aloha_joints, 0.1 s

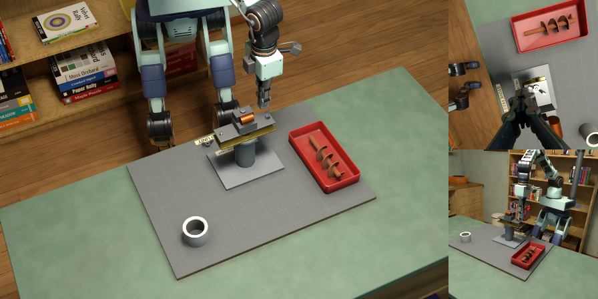R joints 7 48 37 72 -28 69 107, 614 153 205, 0 1 -100, 97 25 1, 0. Torso joints 384. Base. Camera 1741 -119 1388, -64 9 -77, 18 98 -3
[0.116, 0.832, 0.650, 1.259, -0.493, 1.200, 1.862, 0.00, 0.384, 0.000, 0.000, 0.000]

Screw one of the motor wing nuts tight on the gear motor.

[0.125, 0.850, 0.683, 1.217, -0.512, 1.241, 1.677, 0.20, 0.384, 0.000, 0.000, 0.000]
